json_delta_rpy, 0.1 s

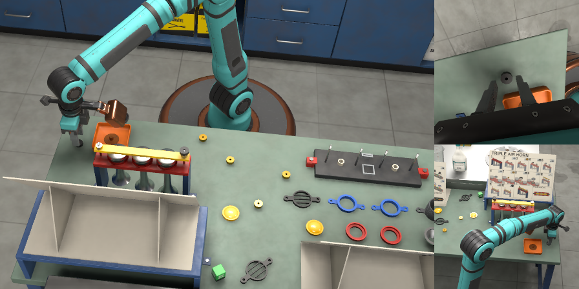R 485 -507 40, 0 0 -100, -100 9 0, 37. Camera 1609 -147 1374, -64 4 -77, 0 100 5

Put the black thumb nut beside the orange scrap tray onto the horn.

{"arm": {"position": {"x": -0.1, "y": 0.1, "z": -5.5}}}
